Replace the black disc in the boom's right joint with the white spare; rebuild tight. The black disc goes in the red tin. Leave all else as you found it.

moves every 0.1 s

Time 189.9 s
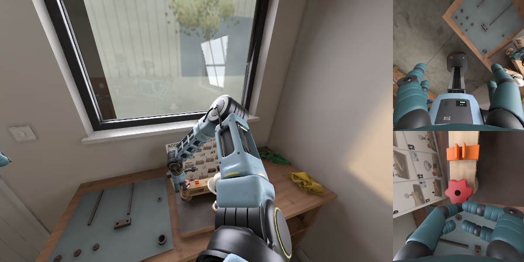C526 R479643381502596529524527407000t501505630i519513606m481512605r481488605e526533345 L416531278500600500546500589112t519566631i519434631m481434631r481566631e439513214

R520500522t498494502
R529500515t498495501
R533500503t499498500
R532499491
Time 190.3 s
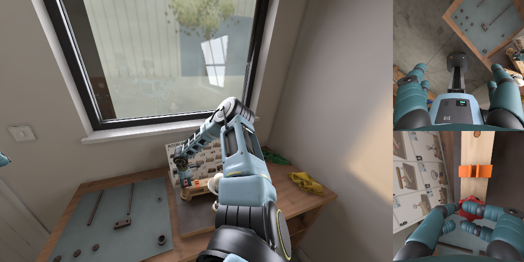C526 R487643387502596528524527407001t501496634i519513606m481512605r481488605e532534344 L416531277500600500546500589112t519566631i519434631m481434631r481566631e439513213

R524499480
R514499473t499503498
R501499471t499504498
R489499472t499505498e490495499
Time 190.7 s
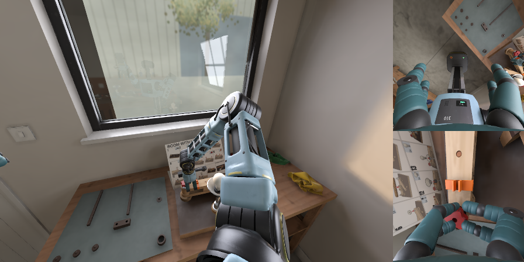C526 R492644380502596529524528407002t501495634i519513606m481512605r481488605e533530342 L416531277500600500546500589112t519566631i519434631m481434631r481566631e438513213

R477499478t498505498
R469499486t498504498
R467499498t498501499
R471500509
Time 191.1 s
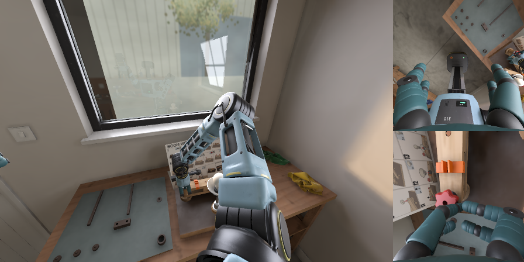C526 R484644376502596529524528407000t501504631i519513606m481512605r481488605e528531344 L416531277500600500546500589112t519566631i519434631m481434631r481566631e438513214

R481500519
R491500525
R504499526
R516500524
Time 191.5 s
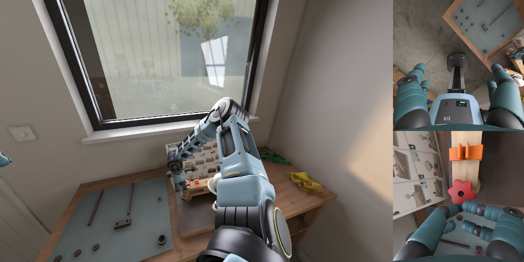C526 R479644382502596528524527407000t501505631i519513606m481512605r481488605e527535345 L416531278500600500546500589112t519566631i519434631m481434631r481566631e439513214

R526500518t499496500
R533500508t499497500
R534500495
R529499484
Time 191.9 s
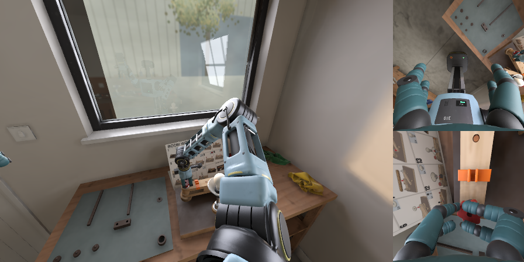C526 R488644386501596529524527407000t501497633i519513606m481512605r481488605e533535344 L416531277500600500546500589112t519566631i519434631m481434631r481566631e438512212

R518499475
R506499471e496488495
R493499471t499503498e491493498
R484499475t499504498
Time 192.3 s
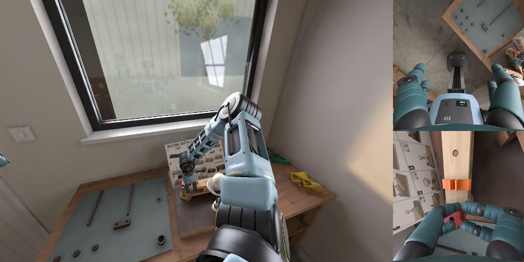C526 R492644379502596529524528407000t502498633i519513606m481512605r481488605e533530342 L416531277500600500546500589112t519566631i519434631m481434631r481566631e437513213

R484499480t498503498
R491497484t498502499
R499486487t498501499
R503475489499500500500t499499500
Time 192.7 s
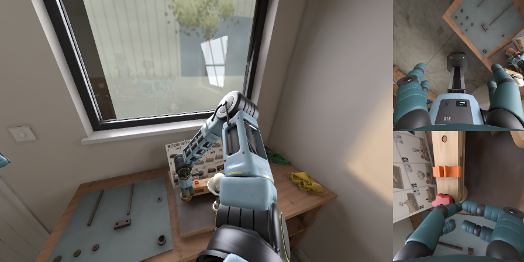C526 R488643373502596529524528407000t501503631i519513606m481512605r481488605e532529342 L416532277500600500546500589112t519566631i519434631m481434631r481566631e438513213

R502475502492500500500t500498501
R497483516484500501500
R493492527478500501500
R491496530477500502500
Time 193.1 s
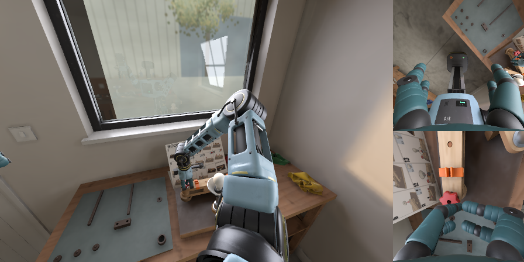C526 R488636377502599516524515404000t501501632i519513606m481513605r481487605e537531343 L416531278500600500546500589112t519566631i519434631m481434631r481566631e438513214

R494498521483500502500
R498498510
R500497501497500501500
hold
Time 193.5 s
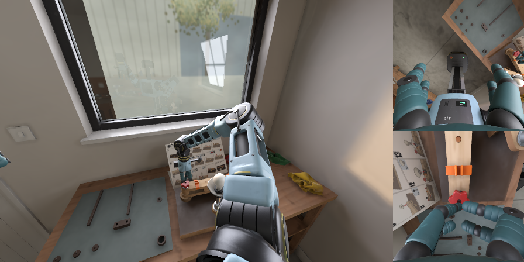C526 R486636382500600500523500403000t501501632i519513606m481513605r481487605e539539344 L416531277500600500546500589112t519566631i519434631m481434631r481566631e438512212

hold
hold
hold
R501500499e492494499
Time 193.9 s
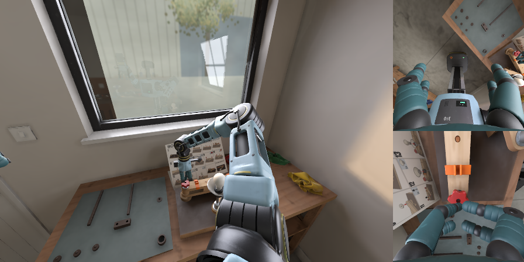C526 R486636382500600500523500403000t501501632i519513606m481513605r481487605e539539345 L416531277500600500546500589112t519566631i519434631m481434631r481566631e438513213

Re486488498
Re485487498
hold
R500499498
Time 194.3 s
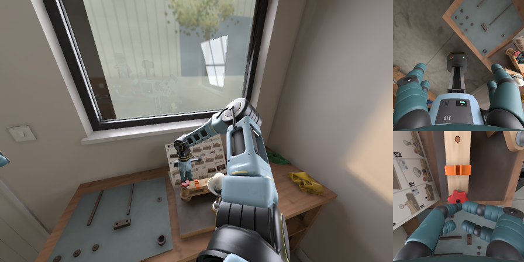C526 R486636382500600500523500403000t501501632i519513606m481513605r481487605e536535344 L416531277500600500546500589112t519566631i519434631m481434631r481566631e438513213

hold
hold
hold
hold
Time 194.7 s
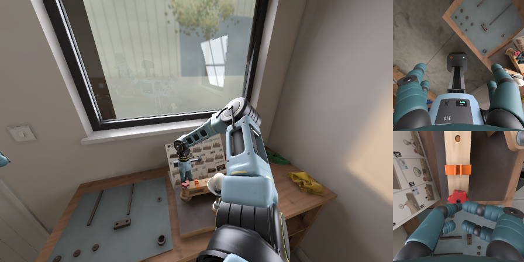C526 R486636382500600500523500403000t501501632i519513606m481513605r481487605e535535344 L416531277500600500546500589112t519566631i519434631m481434631r481566631e438513213

Rt502492503i500504507m500505507r500495507
Rt505471506i500519520m500519521r500481521
Rt512451504i500539525m500539526r500461526
Rt513447498i500546519m500546519r500454519
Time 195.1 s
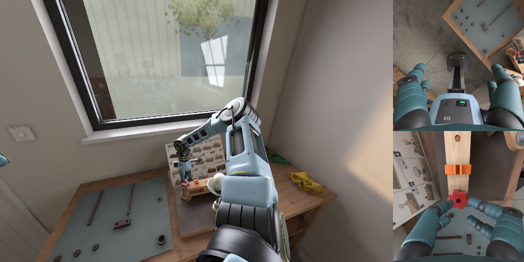C526 R486636382500600500523500403023t504484637i519522618m481522618r481478618e535535344 L416531277500600500546500589112t519566631i519434631m481434631r481566631e438513213

Rt511461493i500533508m500533508r500467508
Rt506478493i500521500m500521500r500479500
Rt504491496
hold
